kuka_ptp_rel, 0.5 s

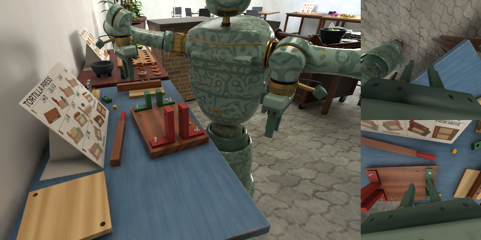R joints 126 55 -88 113 -118 132 33, 458 -256 217, -3 -1 -100, -36 -93 2, 32. L joints 118 68 -91 122 141 -120 -1, 443 304 143, 0 0 -100, 99 -11 0, 36. Torso joints 202. Base. Camera 1004 378 483, -70 -50 -51, -57 82 -3

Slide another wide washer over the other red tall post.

R: PTP_REL {A1 -1.18, A2 9.79, A3 0.62, A4 -4.14, A5 -7.02, A6 4.75, A7 25.10}
L: PTP_REL {A1 -0.03, A2 -0.02, A3 0.00, A4 -0.05, A5 -0.02, A6 0.01, A7 -0.04}
